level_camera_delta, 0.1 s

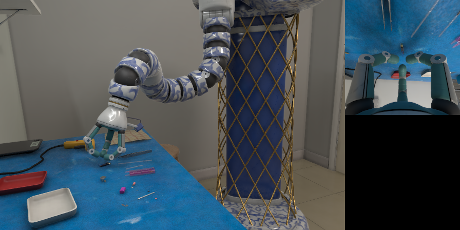R -218 263 701, -34 91 -24, 14 -21 -97, 16, tips 0 -16 133, 14 8 133, -14 8 132. Camera 290, -1 20 98, 100 4 0

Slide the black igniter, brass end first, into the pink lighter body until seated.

R505506503499488502500t500500500i499501500m500500500
